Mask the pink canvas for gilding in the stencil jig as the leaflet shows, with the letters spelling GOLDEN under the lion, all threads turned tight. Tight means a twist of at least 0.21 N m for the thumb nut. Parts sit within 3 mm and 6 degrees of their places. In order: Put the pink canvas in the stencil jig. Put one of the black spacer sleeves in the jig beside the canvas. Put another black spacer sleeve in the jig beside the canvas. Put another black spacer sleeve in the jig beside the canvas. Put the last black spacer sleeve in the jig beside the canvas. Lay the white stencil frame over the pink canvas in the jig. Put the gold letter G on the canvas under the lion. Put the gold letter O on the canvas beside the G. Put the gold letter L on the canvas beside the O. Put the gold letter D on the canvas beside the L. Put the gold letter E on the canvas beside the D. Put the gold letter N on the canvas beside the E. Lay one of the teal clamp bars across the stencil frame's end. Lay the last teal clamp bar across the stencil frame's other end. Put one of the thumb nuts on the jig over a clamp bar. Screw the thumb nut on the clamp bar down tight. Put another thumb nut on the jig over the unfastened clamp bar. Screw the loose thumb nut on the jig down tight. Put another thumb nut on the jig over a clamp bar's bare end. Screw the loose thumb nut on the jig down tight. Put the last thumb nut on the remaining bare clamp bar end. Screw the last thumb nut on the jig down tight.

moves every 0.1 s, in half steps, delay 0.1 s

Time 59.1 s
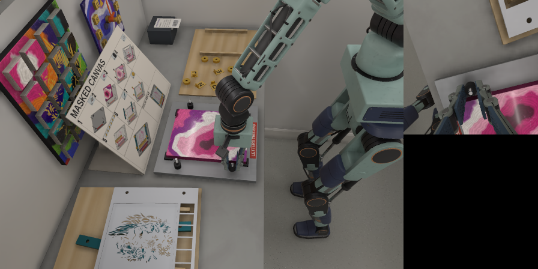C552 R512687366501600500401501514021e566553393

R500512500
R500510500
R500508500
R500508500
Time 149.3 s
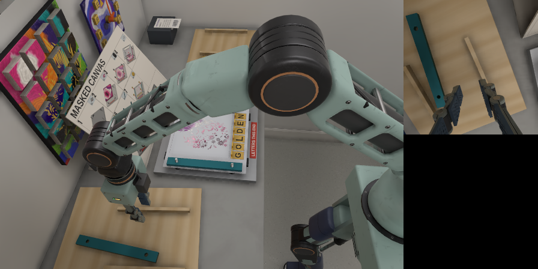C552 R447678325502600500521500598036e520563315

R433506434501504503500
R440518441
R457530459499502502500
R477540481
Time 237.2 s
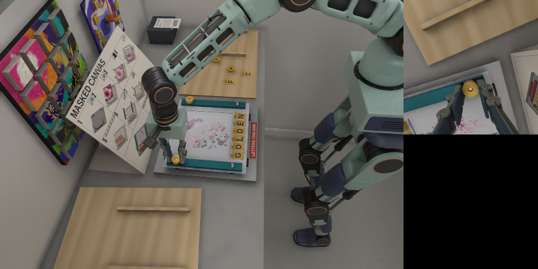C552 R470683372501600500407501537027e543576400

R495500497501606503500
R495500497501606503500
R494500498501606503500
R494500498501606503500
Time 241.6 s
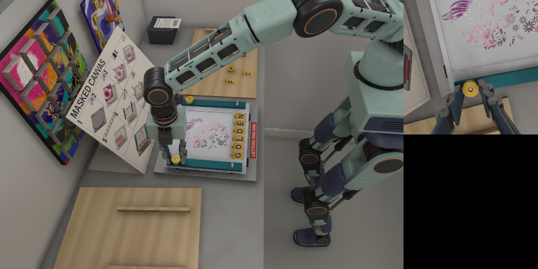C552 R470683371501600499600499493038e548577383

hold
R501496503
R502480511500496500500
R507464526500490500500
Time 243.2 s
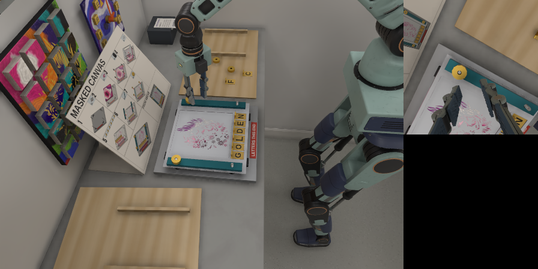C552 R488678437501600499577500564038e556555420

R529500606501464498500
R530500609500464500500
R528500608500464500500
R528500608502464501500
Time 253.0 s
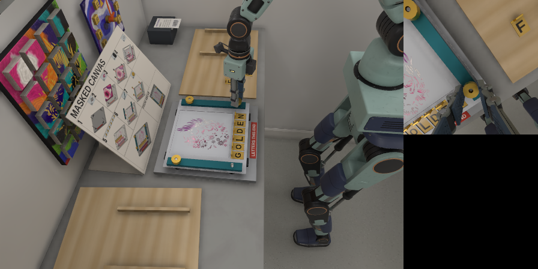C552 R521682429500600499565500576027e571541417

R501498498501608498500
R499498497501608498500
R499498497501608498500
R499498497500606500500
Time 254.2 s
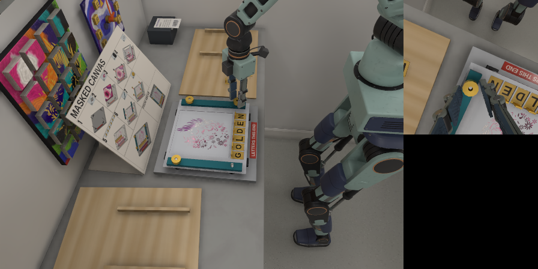C552 R520682429501600499551499414036e568545398

R503502499500454500500
R500500500500414500500
R499500502499398502500
R500500500499394502500
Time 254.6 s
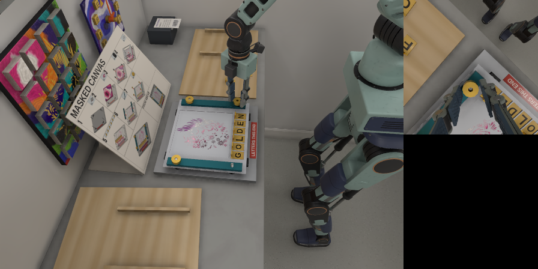C552 R521682429501600500587499451036e569543403

R502500501500392500500
R500498500500394500500
R498498499499394502500
R500500500499392502500
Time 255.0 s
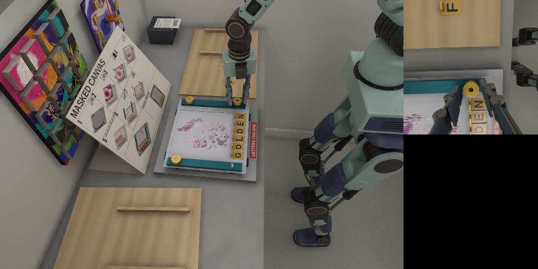C552 R521682429500600500596500529036e570541411

R502500501500392500500
R500500500498394499500
R498500499498392499500
R499500502500392500500
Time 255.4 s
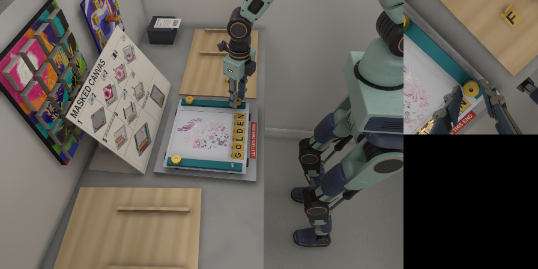C552 R521682429501600499545500589036e571540419

R500500500500392500500
R501500498500394500500
R500500500500394500500
R502500501498394499500
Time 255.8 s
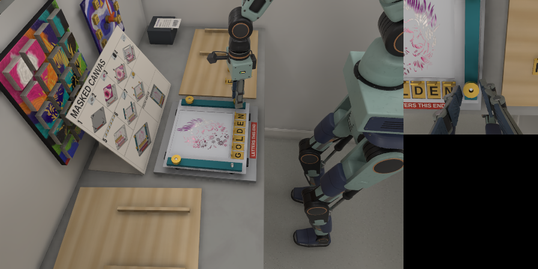C552 R521682429501600500466500594036e572540426

R502500501498394499500
R500500500499394502500
R500500500499394502500
R500500500500392500500
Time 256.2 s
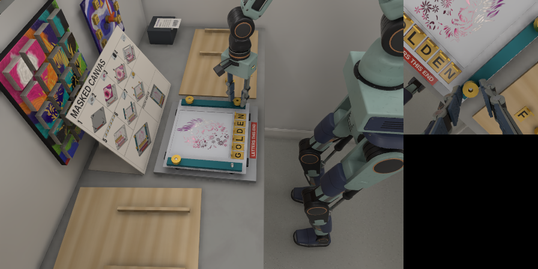C552 R521682429500600500409500541036e573541433

R500502500500394500500
R500502500498394499500
R500500500498394499500
R499500502500394500500
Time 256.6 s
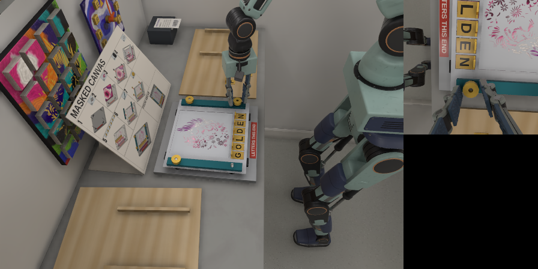C552 R521682429501600500407501463036e574543441

R500500500500392500500
R500500500500400500500
R500500500500438500500
R501500498497478501500
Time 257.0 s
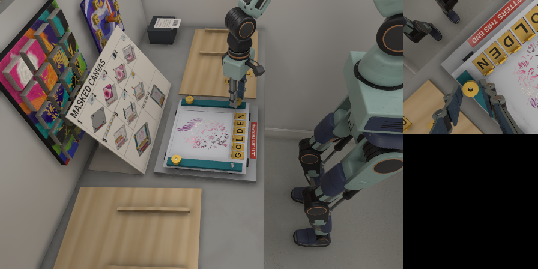C552 R521682429501600500450501413036e575545448

hold
R500500500500502500484
R500502500
hold
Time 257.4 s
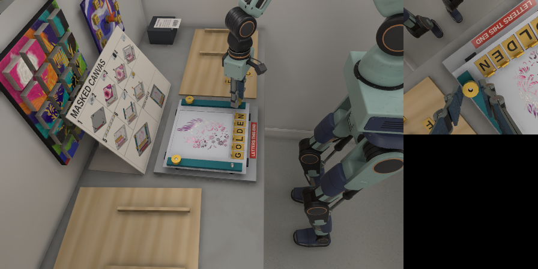C552 R521682429501600500451500413030e575545448

hold
hold
hold
R500502500500546500500
R500502500500592500500
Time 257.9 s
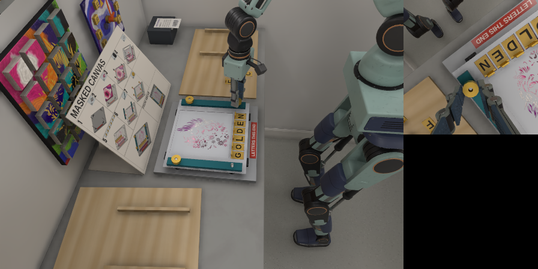C552 R521682429501600500447500415029e575545447

R500502500500610500500
R500502500500612500500
R500502500501610498500
R500502500501612498500
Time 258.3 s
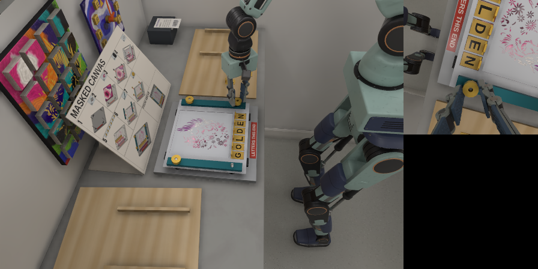C552 R521682429500600499402500480029e574542439

R500502500501612498500
R500500500503612499500
R498500499503610499500
R498500499500610500500
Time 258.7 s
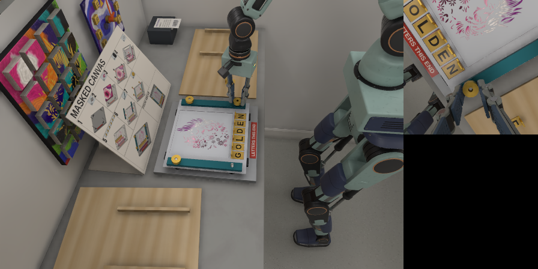C552 R521682429501600500419501559029e573541431

R498500499500610500500
R498500499500610500500
R498500499500612500500
R498500499500610500500
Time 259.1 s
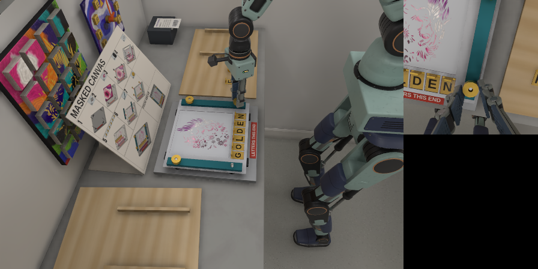C552 R521682429501600499489501599029e572540423

R498500499501610498500
R498500499501612498500
R500500500502610501500
R500500500502610501500
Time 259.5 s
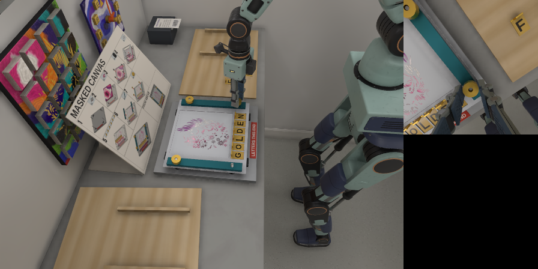C552 R521682429501600499566500575029e571541416

R500500500501610498500
R500500500501612498500
R500500500503610499500
R500500500503610499500
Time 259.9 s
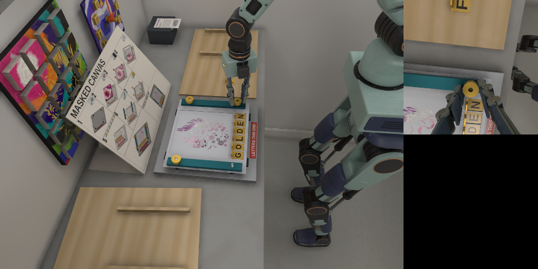C552 R521682429500600499600500502029e570542408

R500500500501612498500
R500500500500604500510
R500500500500564500507
hold
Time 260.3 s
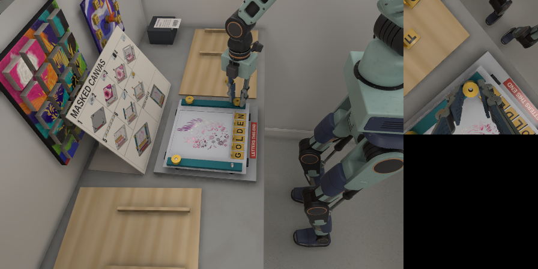C552 R521682429500600499573500432032e569543401

hold
R500500500501492498500
R500500500500454500500
R500500500500412500500
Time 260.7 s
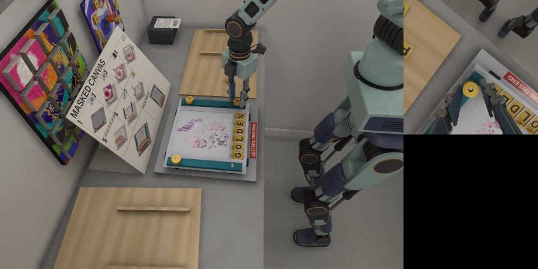C552 R521682429501600500575499433036e569543402

R502500501500394500500
R500500500500390500500
R500500500499390502500
R500498500497390501500
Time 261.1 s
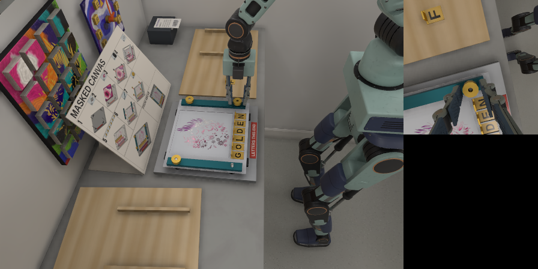C552 R521682429501600500600499506036e570541410

R500500500498392499500
R499500502500392500500
R500500500500392500500
R500500500500390500500
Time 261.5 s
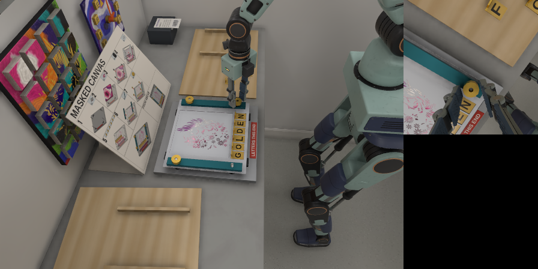C552 R521682429501600500564500577036e571541418

R500500500499390502500
R500500500497392501500
R502500501498390499500
R500500500500390500500
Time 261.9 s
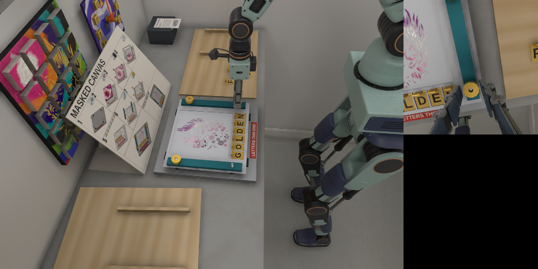C552 R521682429500600499487501599036e572540426

R500500500500392500500
R500500500500392500500
R500500500500392500500
R500500500500392500500
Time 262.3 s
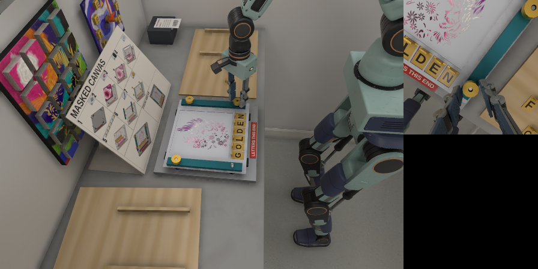C552 R521682429501600500418501558036e573541433

R500500500498390499500
R500502500498390499500
R500502500497390501500
R501500498499390502500
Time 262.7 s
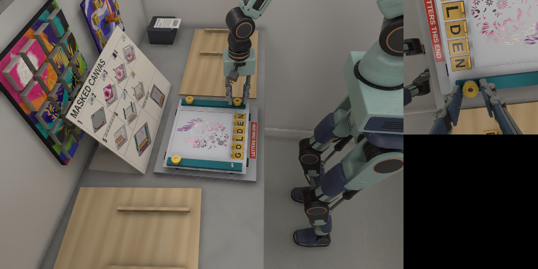C552 R521682429501600500402501479036e574543441

R502500501500392500500
R500500500500390500500
R500500500498390499500
R500500500498390499500
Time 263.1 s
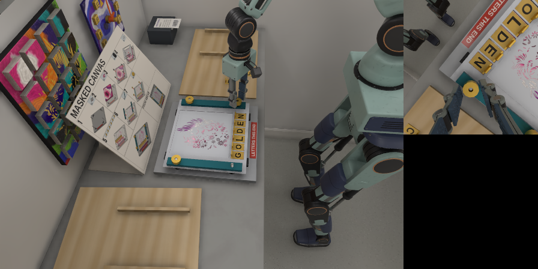C552 R521682429501600500449500414036e575546450

R500500500499392502500
R500502500499400502484
R500502500500438500500
R497502501500478500500
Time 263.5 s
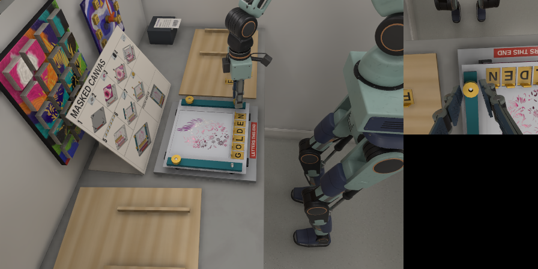C552 R521682429500600500522500402031e576549457

hold
hold
hold
hold
R498502499500544500500
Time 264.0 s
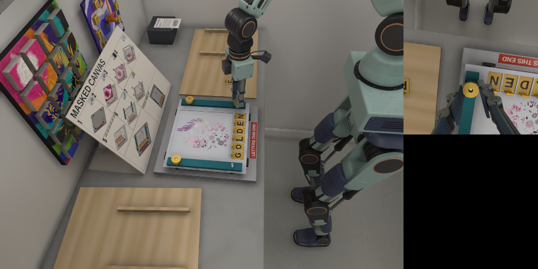C552 R521682429501600500526500403029e576550457

R498502499500590500500
R498502499500606500500
R498502499500606500500
R498500499502608501500
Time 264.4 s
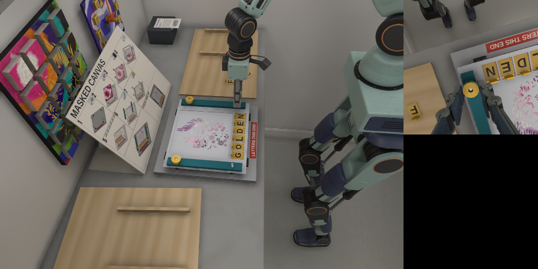C552 R521682429501600499465500406029e575546450

R498500499503608499500
R498500499501608498500
R499500502500608500500
R500500500502608501500
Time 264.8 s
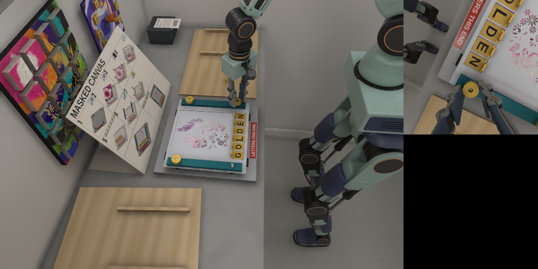C552 R521682429501600499408500461029e574543441

R498500499503608499500
R498500499501608498500
R500500500500608500500
R500500500500606500500
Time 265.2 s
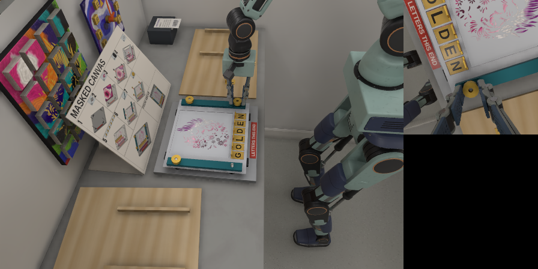C552 R521682429501600499408501539029e573541433

R500500500501606498500
R500500500501608498500
R500500500500608500500
R500500500502606501500
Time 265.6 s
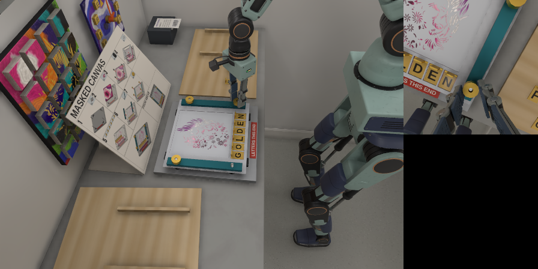C552 R521682429501600499464501593029e572541426

R498500499501606498500
R498500499501608498500
R500498500502606501500
R500498500502606501500
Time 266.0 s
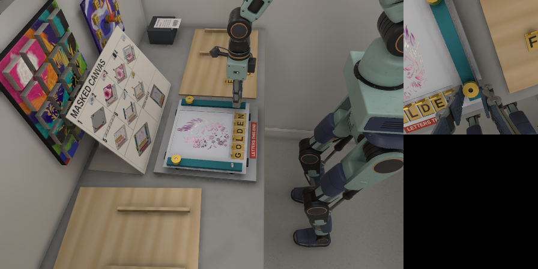C552 R521682429501600499543500590029e571541419

R498498499501606498500
R498498499501606498500
R498498499502608501500
R498498499502606501500
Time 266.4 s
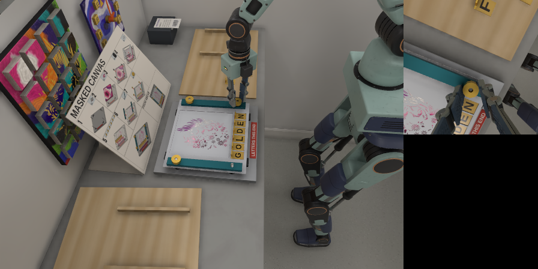C552 R521682429501600499595499532029e570541411

R498498499500604500500
R498498499500606500500
R498498499501600498510
R498498499501562498507
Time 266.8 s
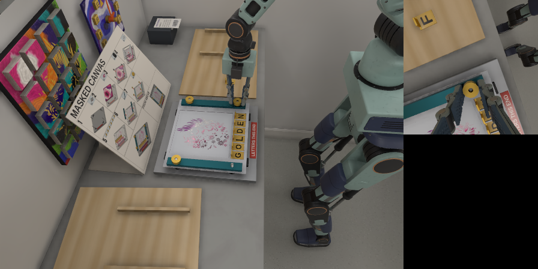C552 R521682429500600499589499455029e569543404

R498500499500522500500
R502502501
R502500501500492500500
R503500499500454500500
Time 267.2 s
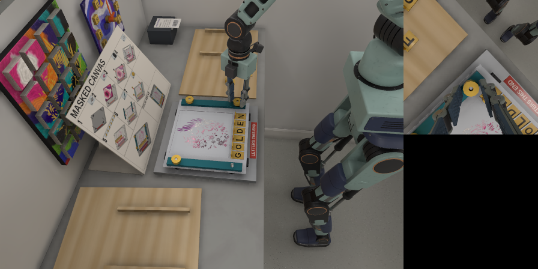C552 R521682429500600499580499440036e569543403

R502500501500414500500
R500500500500394500500
R500500500500390500500
R500500500500390500500
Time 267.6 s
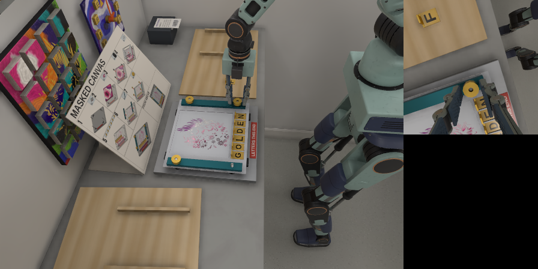C552 R521682429501600500600499499036e570542409

R500500500499390502500
R500500500497390501500
R500500500498390499500
R499500502500390500500
